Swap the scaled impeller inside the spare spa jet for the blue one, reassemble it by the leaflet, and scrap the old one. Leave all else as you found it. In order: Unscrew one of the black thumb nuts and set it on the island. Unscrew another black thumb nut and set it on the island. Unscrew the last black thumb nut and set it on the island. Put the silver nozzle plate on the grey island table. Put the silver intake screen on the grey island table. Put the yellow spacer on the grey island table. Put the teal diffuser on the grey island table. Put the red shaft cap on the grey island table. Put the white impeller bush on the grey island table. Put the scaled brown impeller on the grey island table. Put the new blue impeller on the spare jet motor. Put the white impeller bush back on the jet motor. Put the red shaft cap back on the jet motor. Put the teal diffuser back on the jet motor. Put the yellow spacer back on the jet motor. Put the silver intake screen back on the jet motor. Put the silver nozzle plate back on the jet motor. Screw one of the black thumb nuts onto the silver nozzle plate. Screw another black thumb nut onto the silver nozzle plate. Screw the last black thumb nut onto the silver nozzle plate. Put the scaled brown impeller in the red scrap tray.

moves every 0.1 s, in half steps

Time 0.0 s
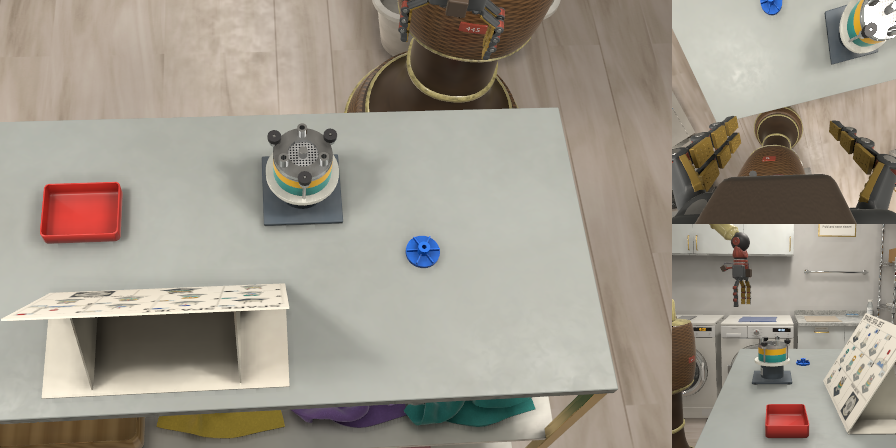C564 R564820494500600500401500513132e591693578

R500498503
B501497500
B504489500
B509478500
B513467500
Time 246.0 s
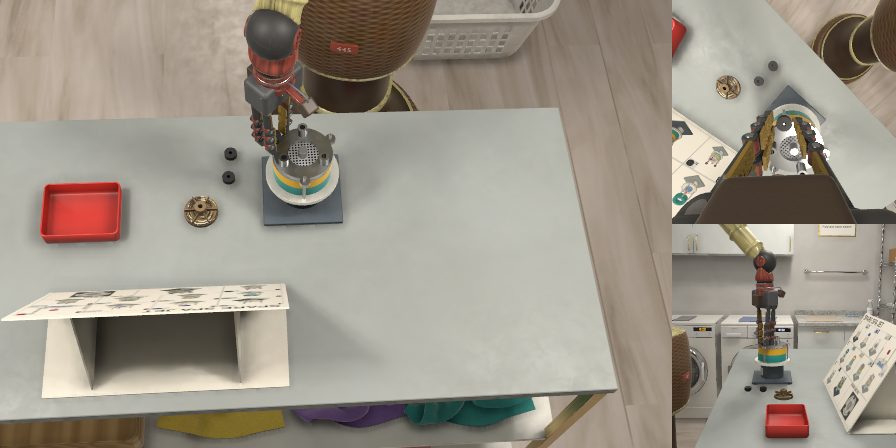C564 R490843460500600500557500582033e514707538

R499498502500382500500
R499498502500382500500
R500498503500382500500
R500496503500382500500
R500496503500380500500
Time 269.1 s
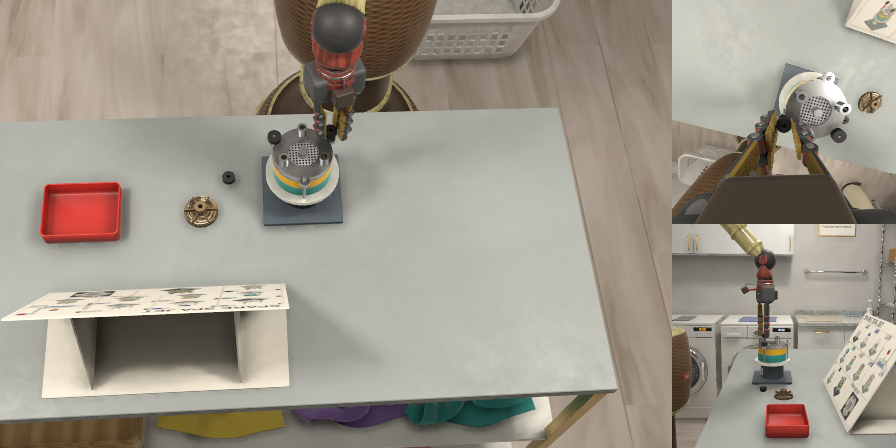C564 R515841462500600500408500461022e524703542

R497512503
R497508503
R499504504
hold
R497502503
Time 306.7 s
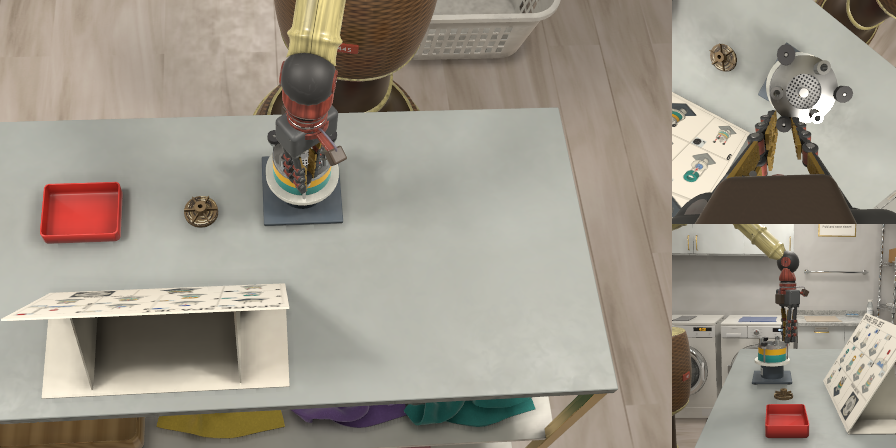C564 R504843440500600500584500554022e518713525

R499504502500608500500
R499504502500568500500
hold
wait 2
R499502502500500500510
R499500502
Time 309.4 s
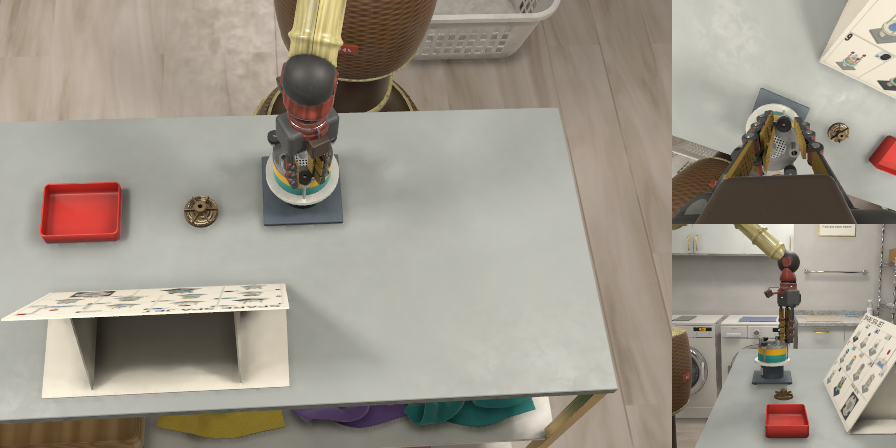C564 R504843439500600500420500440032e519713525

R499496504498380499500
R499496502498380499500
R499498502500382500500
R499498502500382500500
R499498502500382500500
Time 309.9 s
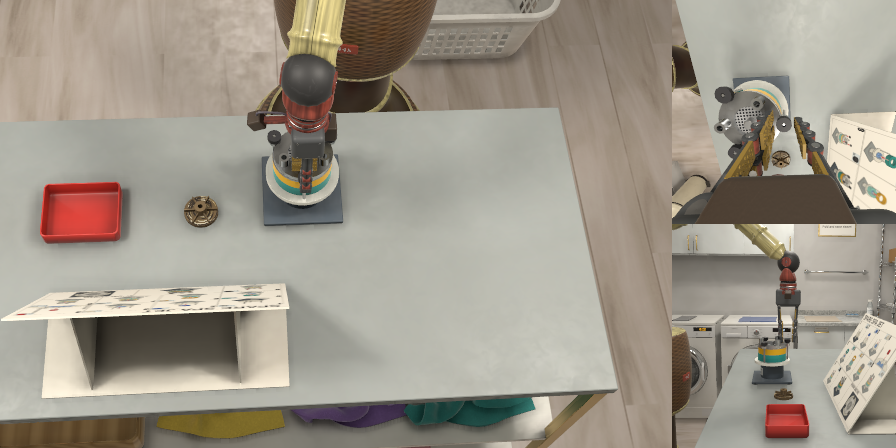C564 R504843440500600500519500402032e518713525

R499496502500382500500
R500496503500382500500
R499496504498390499500
R499496504498430499500
hold
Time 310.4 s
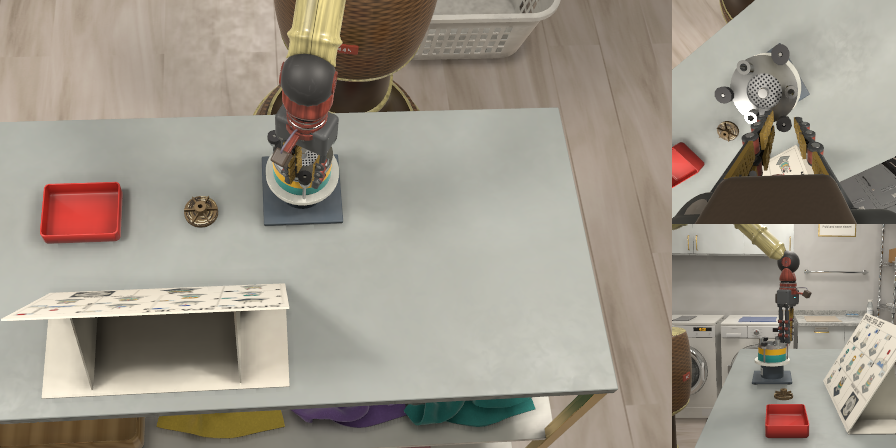C564 R504843440500600500592500460032e518713525

R499496502500496500500
R499498502
hold
R500496503500500500483
R500496503500502500500
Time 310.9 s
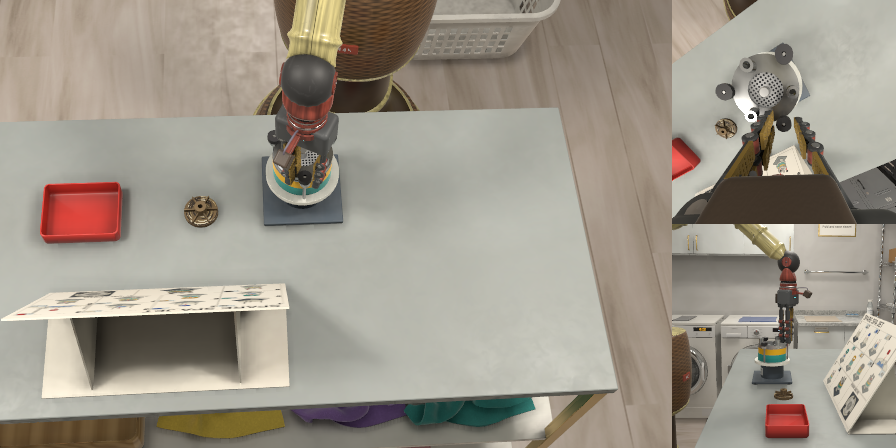C564 R504843440500600500592500462032e519713525

hold
hold
R497496503500510500500
R497496503500550500500
R497496503500594500500
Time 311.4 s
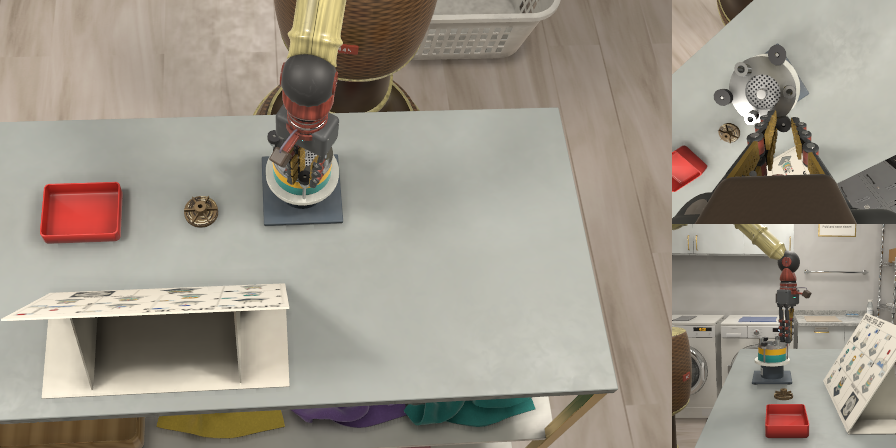C564 R504843440500600500585500447023e519713525

R497496503499616502500
R497496503499620502490
R497496503500618500500
R497496503501618498500
R497498503500618500500
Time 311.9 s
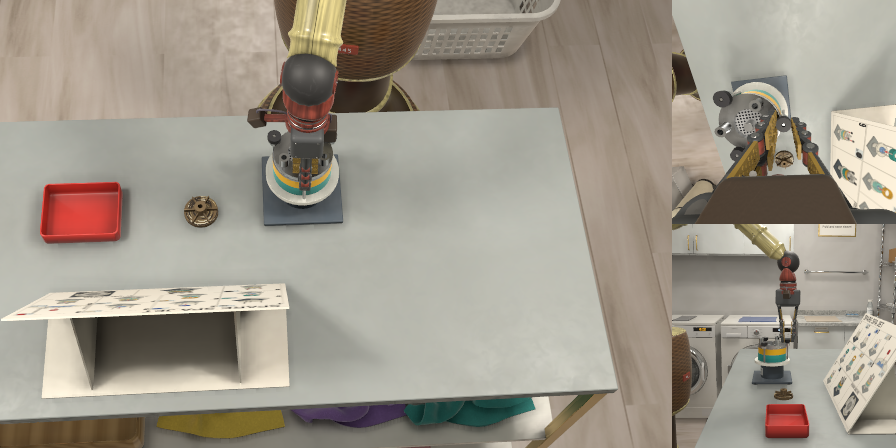C564 R504843439500600500491500400022e519713525

R499498504500620500500
R499498504500620500500
R500498503500618500500
R500498503500618500500
R500498503500620500500
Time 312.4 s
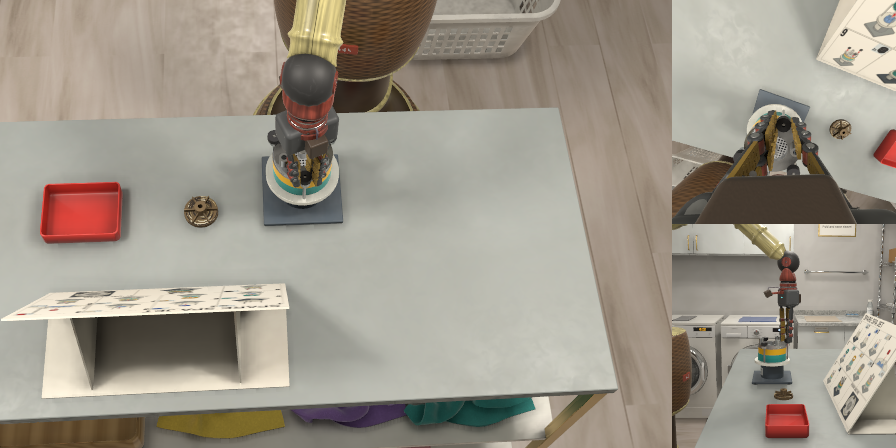C564 R504843440500600500406500465022e519713525

R500498503500620500500
R500498503500618500500
R500498503500618500500
R500498503500618500500
R500498503500620500500
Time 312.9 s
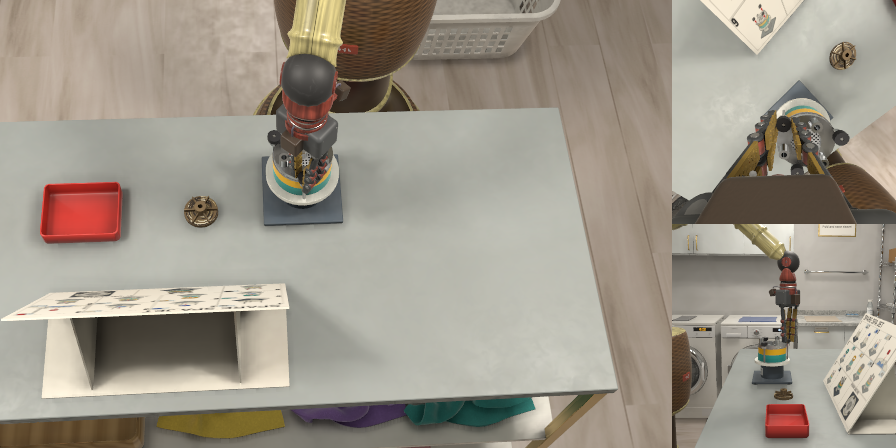C564 R504843440500600500428500569022e519713525

R500498500500620500500
R500498500500618500500
R500498500500618500500
R500498500500620500500
R500498500500620500500
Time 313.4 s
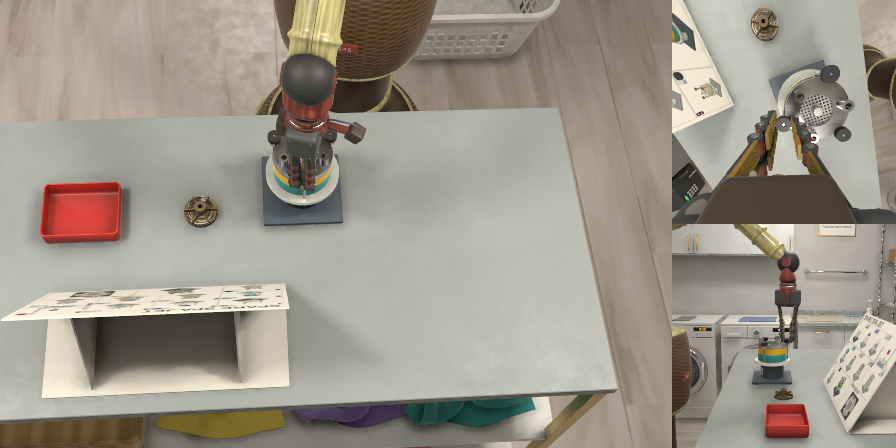C564 R504843440500600500531500595022e518713525

R499498502500618500500
R499498502500618500500
R499498502500618500500
R499498502500612500500
R499498502500570500500
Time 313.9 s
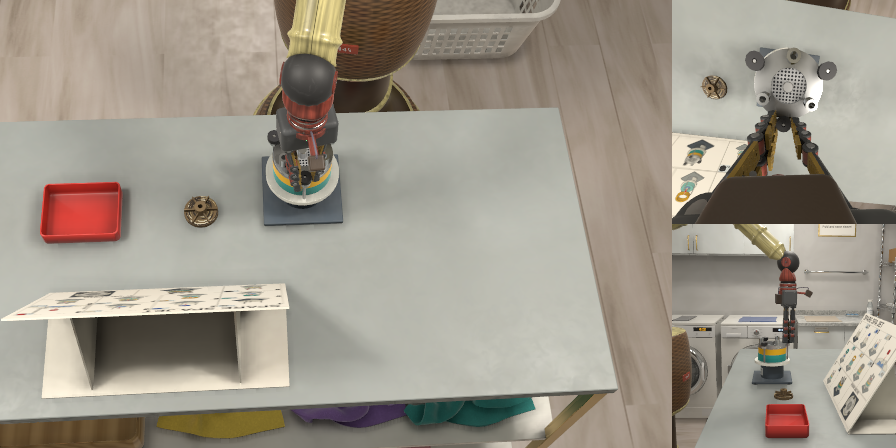C564 R504843440500600500599500516022e518713525

R499498502500524500500
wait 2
R499498502500500500510
hold
R499498502500498500500
R499498502500490500500
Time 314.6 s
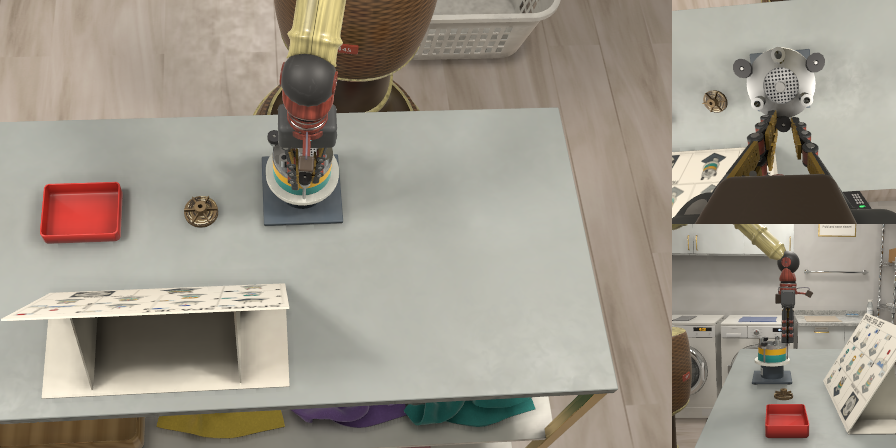C564 R504843440500600500600500506023e518713525

R499498502500448500500
R497496503500406500500
R497496503500386500500
R499496504500382500500
R500496503498380499500
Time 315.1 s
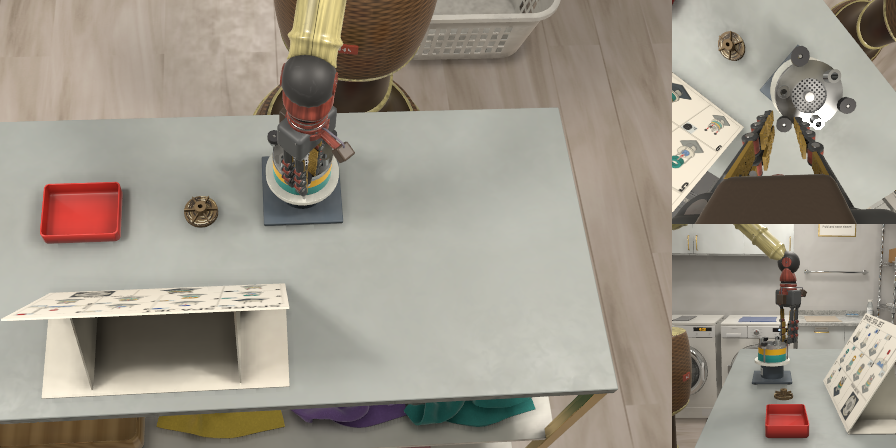C564 R504844440500600500556500583032e519713525

R499496502498380499500
R497496503500382500500
R497498503500382500500
R499498502500382500500
R500496503500382500500
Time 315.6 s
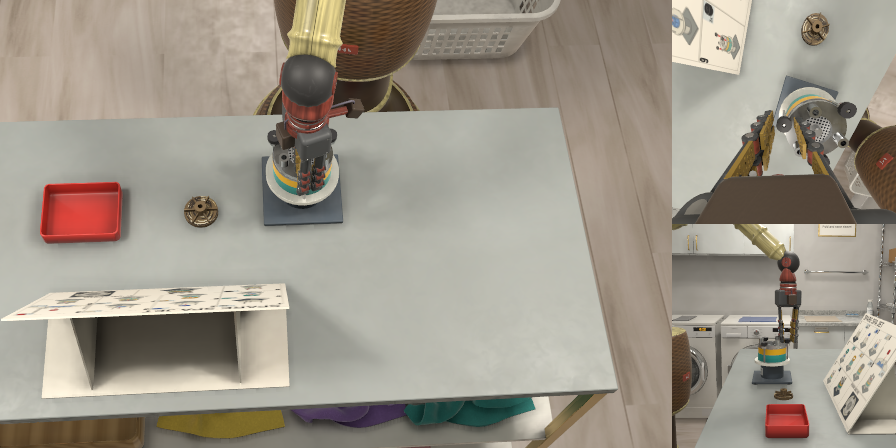C564 R504844440500600500449500586032e518713525

R500496503500380500500
R499496502500380500500
R499498502500382500500
R499498502500382500500
R499496504500382500500
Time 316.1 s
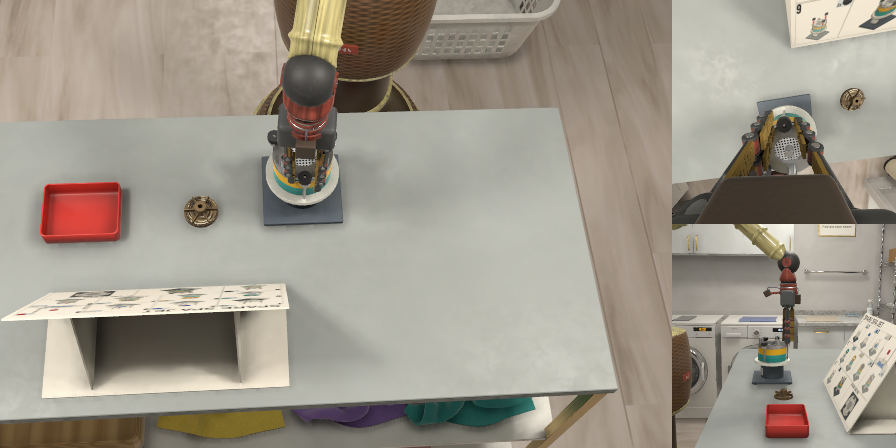C564 R504844439500600500400500492032e519713525

R499496504500382500500
R499496502500380500500
R499498502500380500500
R499498502500382500500
R497496503500382500500
